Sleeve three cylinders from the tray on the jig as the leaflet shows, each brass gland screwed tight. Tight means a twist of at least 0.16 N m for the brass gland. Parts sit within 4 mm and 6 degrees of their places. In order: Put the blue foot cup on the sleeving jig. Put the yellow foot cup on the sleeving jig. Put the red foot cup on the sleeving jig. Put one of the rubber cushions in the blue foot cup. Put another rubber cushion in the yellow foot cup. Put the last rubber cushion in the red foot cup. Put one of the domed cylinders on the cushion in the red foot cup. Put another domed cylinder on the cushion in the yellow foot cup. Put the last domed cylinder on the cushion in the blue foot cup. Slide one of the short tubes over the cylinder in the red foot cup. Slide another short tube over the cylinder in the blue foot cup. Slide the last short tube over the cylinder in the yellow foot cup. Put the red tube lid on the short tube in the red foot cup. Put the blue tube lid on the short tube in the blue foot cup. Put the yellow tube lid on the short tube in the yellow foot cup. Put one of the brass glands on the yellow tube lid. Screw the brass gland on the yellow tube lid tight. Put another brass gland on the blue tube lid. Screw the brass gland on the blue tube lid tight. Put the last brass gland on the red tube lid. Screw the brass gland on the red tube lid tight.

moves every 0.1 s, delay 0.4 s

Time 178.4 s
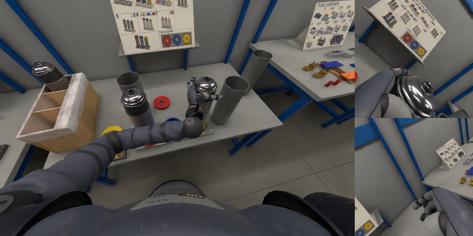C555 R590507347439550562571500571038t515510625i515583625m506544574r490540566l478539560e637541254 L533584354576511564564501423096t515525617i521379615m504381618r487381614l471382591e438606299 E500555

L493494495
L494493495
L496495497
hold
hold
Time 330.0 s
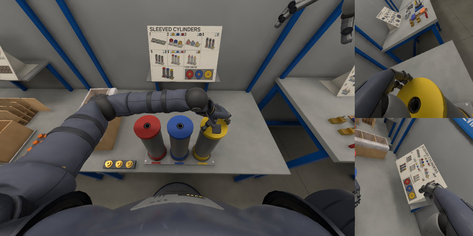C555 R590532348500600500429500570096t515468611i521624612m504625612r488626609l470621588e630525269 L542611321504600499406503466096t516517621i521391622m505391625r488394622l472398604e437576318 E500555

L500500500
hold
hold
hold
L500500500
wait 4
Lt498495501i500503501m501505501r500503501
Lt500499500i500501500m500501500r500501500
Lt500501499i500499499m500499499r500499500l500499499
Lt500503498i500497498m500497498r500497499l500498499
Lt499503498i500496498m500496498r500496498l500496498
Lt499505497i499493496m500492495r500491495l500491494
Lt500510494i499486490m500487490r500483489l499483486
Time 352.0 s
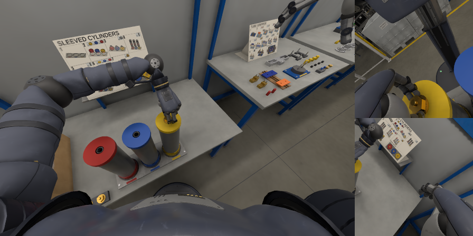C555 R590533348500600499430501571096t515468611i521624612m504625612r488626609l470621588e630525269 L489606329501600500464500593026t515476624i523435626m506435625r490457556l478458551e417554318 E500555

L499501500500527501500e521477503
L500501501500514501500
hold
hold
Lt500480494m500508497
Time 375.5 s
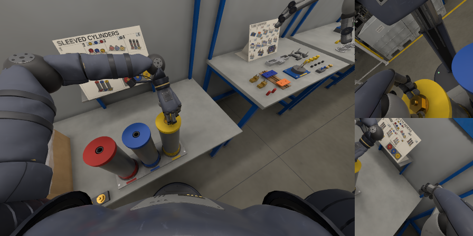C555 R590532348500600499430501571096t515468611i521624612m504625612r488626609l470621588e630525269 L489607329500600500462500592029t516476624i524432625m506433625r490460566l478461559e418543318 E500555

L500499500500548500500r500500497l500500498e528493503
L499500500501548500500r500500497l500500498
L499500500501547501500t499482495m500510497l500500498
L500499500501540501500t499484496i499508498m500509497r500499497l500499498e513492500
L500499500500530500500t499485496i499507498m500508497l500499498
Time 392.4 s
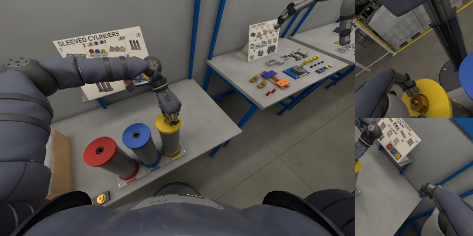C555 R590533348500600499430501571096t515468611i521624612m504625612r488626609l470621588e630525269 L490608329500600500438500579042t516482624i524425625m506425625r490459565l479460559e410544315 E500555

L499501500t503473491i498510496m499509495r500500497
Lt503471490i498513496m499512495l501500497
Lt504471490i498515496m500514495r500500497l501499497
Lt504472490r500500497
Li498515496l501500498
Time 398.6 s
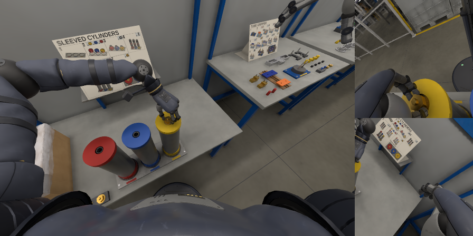C555 R590532348500600499430501571096t515468611i521624612m504625612r488626609l470621588e630525269 L490607328500600500416500555024t524473624i523433625m505435624r490458556l478459551e402543311 E500555

Lt494486496i499507498m501505498
Lt501500500i499500500m500501500
Lt500502500i500498500m500499500
Lt500503500i500497500m500497500
L500500500t499503500i500496500m500496500
Lt498508500i500492500m500492500r500501502l500501501
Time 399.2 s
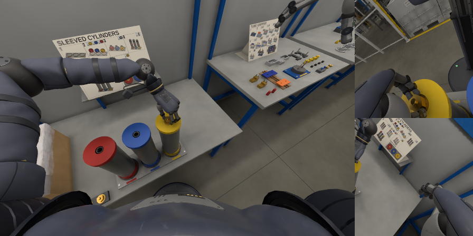C555 R590532348500600499430500571096t515468611i521624612m504625612r488626609l470621588e630525269 L490607328500600500420500560026t520474624i524432625m505434624r490457556l478458551e403542312 E500555

Lt496508500i500494500m501492501r500502505l501502505
Lt496505500r500501504l500502503
Lt497501500r500503504l501502505
Lt498500500i500499500r500502504l500501504
Ll501501504
Lt499500500
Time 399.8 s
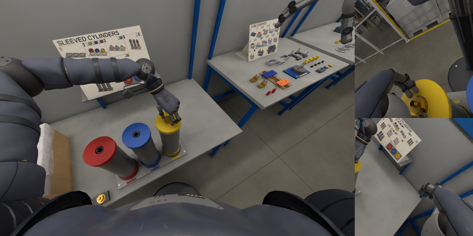C555 R590532348500600499430501571096t515468611i521624612m504625612r488626609l470621588e630525269 L490607328500600500421500561043t519483624i524424625m505425625r490458558l478459552e404542312 E500555

Lr500500502
Ll500500501
Lr500499501
Lr500499501
hold
hold
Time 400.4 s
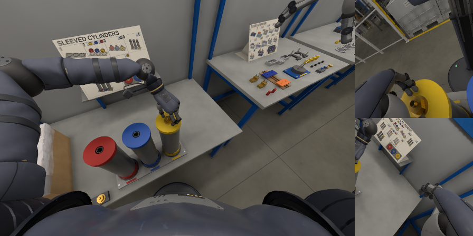C555 R590532348500600499430500571096t515468611i521624612m504625612r488626609l470621588e630525269 L490607328500600500421500561046t515484624i524423625m506423625r490460565l478461560e404542312 E500555

hold
L500496500
L500491500
L500485499500500501500
L500480499
L500478500
L500479500
L500485500
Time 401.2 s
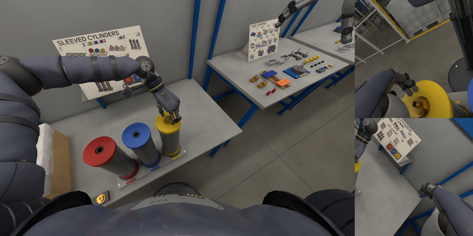C555 R590532348500600499430501571096t515468611i521624612m504625612r488626609l470621588e630525269 L490603328500600500421500561046t515484624i524423625m506423625r490460566l478461560e404540312 E500555

hold
L500499500500500500500
hold
hold
B498500504
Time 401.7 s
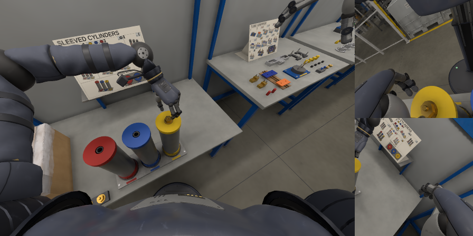C555 R590532348500600499430500571096t515468611i521624612m504625612r488626609l470621588e630525269 L490595328499600500421500561046t515484624i524423625m506423625r490460566l478461560e403537311 E500555

B491500516
L499500499 B482499533
R497498497 L497499497 B475499549
B469498558
R496498497 L497499497 B466498563
B466498564
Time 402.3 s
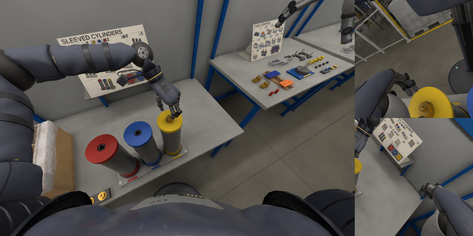C555 R590533348500600499430501571096t515468611i521624612m504625612r488626609l470621588e630525267 L490595328499600500421500561046t515484624i524423625m506423625r490460566l478461560e404537312 E500555

B468498559
B472499550
B480499536
R502500501 B489500521
hold
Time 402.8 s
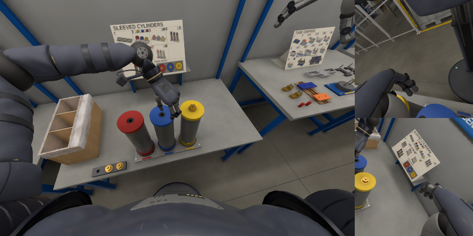C555 R589532348500600499430501571096t515468611i521624612m504625612r488626609l470621588e630525270 L490595328500600500421500561046t515484624i524423625m506423625r490460566l478461560e403537311 E500555

R503502503 L503501503
hold
hold
hold
hold
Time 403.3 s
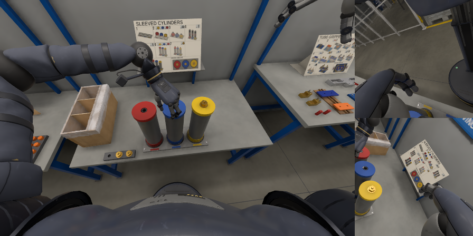C555 R590532348500600499430501571096t515468611i521624612m504625612r488626609l470621588e630525269 L490595328500600500421500561046t515484624i524423625m506423625r490460566l478461560e403537311 E500555

L499500500
hold
hold
hold
L491507493500497500500t500502500i500498500m500497500
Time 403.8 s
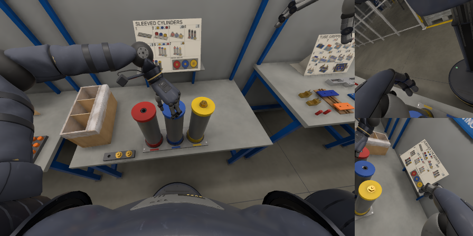C555 R590532348500600499430500571096t515468611i521624612m504625612r488626609l470621588e630525269 L490594328500600500421500561046t515484624i524423625m506423625r490460566l478461560e403537311 E500555

L482516486500495499500
L474524481500493499500m500498500
L470530478500491500500
L468533476500491500500e467510473
L468534476500491500500e467510470
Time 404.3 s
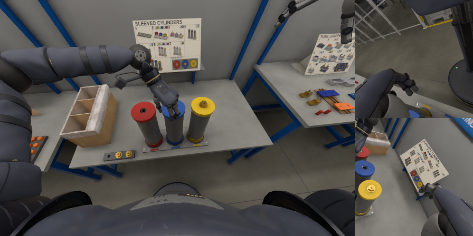C555 R590532348500600499430500571096t515468611i521624612m504625612r488626609l470621588e629525269 L486598325500600500418500558049t515485624i524421625m506421625r490460566l478461560e398539308 E500555

L468535479500491500500e469512469
L467536481500492500500
L466537483500492500500
L466538484500492500500
L466538486500493500500
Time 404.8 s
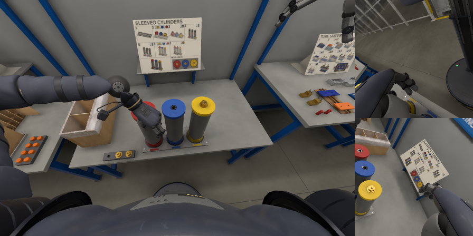C555 R590532348500600499430500571096t515468611i521624612m504625612r488626609l470621588e629525269 L469616313500600500410500543050t515486624i524421625m506420625r490460566l478461560e380545293 E500555

L466539489500493500500
L466539494500492500500e489508477
L466539497500491500500
L466540504500490501500
L466540509500489501500
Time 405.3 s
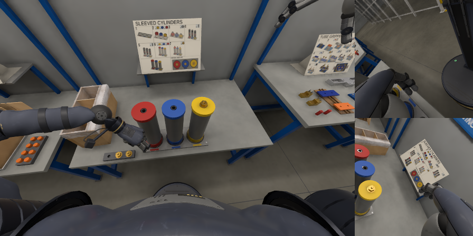C555 R590532348500600499430500571096t515468611i521624612m504625612r488626609l470621588e630525269 L452636305500600500405500530050t515486624i524421625m506420625r490460566l478461560e371552279 E500555

L467538516500488500500
L469536521500487500500
L473536522500488500500
L476536520501489500500e508518509
L484533513501491501500
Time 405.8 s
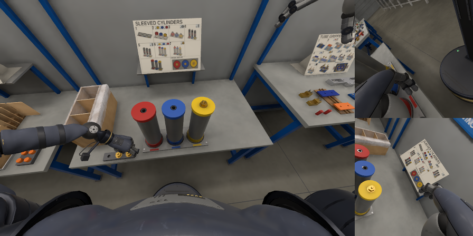C555 R590532348500600499430500571096t515468611i521624612m504625612r488626609l470621588e630525269 L431660308500600500400500509050t515486624i524421625m506420625r490460566l478461560e367560270 E500555

L492527507501494501500
L498515502500497500500
L500504500
hold
hold
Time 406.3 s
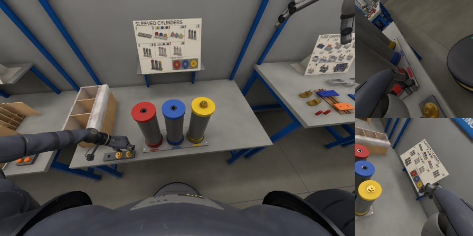C555 R590533348500600499430501571096t515468611i521624612m504625612r488626609l470621588e630525269 L420679317500600500400500490050t515486624i524421625m506420625r490460566l478461560e371571273 E500555

hold
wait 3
L500507501500499500500
L500515501500498500500
L500518500
L500516500
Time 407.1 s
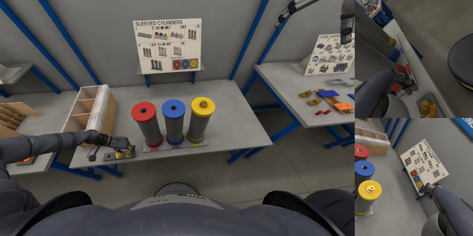C555 R590533348500600499430500571096t515468611i521624612m504625612r488626609l470621588e630525269 L420680317500600500401500489050t515486624i524421625m506420625r490460566l478461560e372571274 E500555

L500513500
L500510499
L500506500
L500502500
hold
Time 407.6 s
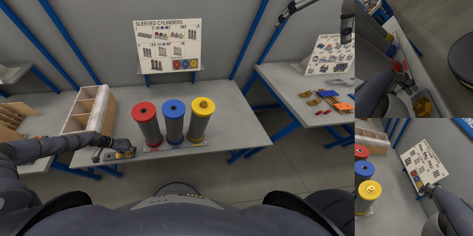C555 R590533348500600499430501571096t515468611i521624612m504625612r488626609l470621588e630525269 L420688317500600499401500488050t515486624i524421625m506420625r490460566l478461560e374577275 E500555

hold
Lt500494500i500505500m500505500
hold
Li500505500m500505500
Lt500496500i500504500m500505500
Lt500496500i500504500m500505500
Li500504500m500505500
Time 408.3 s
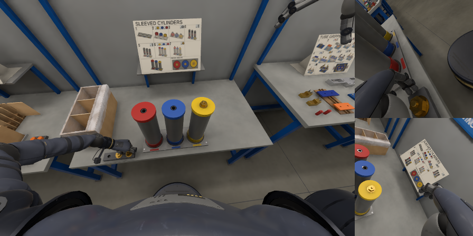C555 R590533348500600499430500571096t515468611i521624612m504625612r488626609l470621588e630525269 L420690317500600500401500488045t515484624i524423625m506423625r490460566l478461560e375579275 E500555

Lt500501500i500504500m500505500
Li500504500m500505500
Li500504500m500505500
Li500504500m500505500
Li500504500m500499500
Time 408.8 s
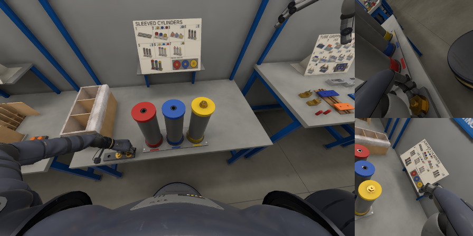C555 R590533348500600499430501571096t515468611i521624612m504625612r488626609l470621588e630525269 L420690317500600500401500488033t515478624i524430625m506431625r490460566l478461560e375579275 E500555

Li500504500
Lt500498500i500499500m500501499
Lt500490498i499503499m500506498r500500499l500500499
Lt501485497i499505498m500509497r500500497l501500497
Lt501488498m500506498
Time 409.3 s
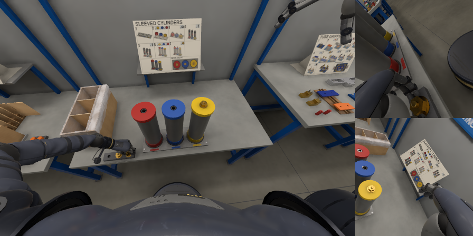C555 R590533348500600499430500571096t515468611i521624612m504625612r488626609l470621588e630525269 L420690317500600500401500488031t515481624i524435625m506435626r490460566l478461560e375579275 E500555

L500494500500499500500t501487498i499506498m500507498r500500497l501499497
L500484500500498500500t501485497i499507498m500508497r500500497l501499497
L501473500500495500500
L501462499500492500500t501484497r500500497l500500498
L500453500500490500500t501482496i499508498m499509497r500500497l500500498
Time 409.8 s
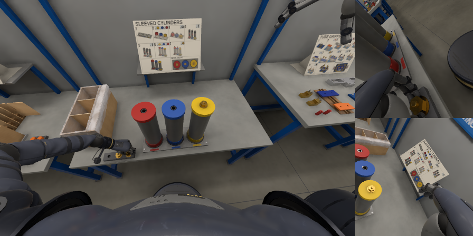C555 R590533348500600499430501571096t515468611i521624612m504625612r488626609l470621588e630525269 L420690317500600500401500487028t515479624i524436625m506436625r490460563l479461557e375578274 E500555

L500449501500488500500t501480495i499509497m499510496l500500498e484464481
L500448505500485500500t501479495i499510497m499511496r500499498l500499498e487466481
L500449511500483500500e490473480
L500452516500482500500l500499499e492479480
L500455520500482499500r499499499l500499499e495485485
